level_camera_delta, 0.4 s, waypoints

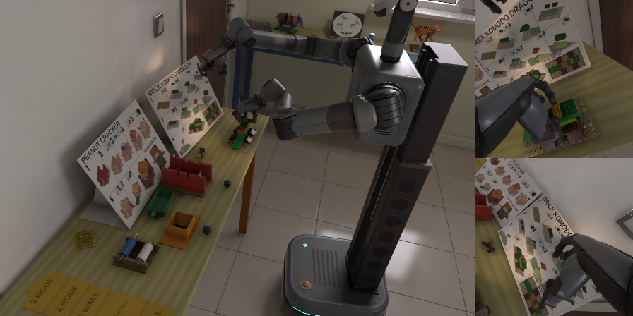R -54 725 1564, 0 100 0, -99 0 -17, 29, tips 18 15 108, 27 77 109, 6 44 75, -13 40 67. L 94 908 1511, 2 99 11, 99 -1 -13, 14, tips 17 -25 108, 26 -66 109, 6 -45 64, -14 -43 57. Camera 977, 4 59 81, 100 -7 0

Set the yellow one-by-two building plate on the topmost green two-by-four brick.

R500500500500500500501t500500500i500500500m500500500r500500500 L498501501500501500486t502494498i499508496m500500500r500500500
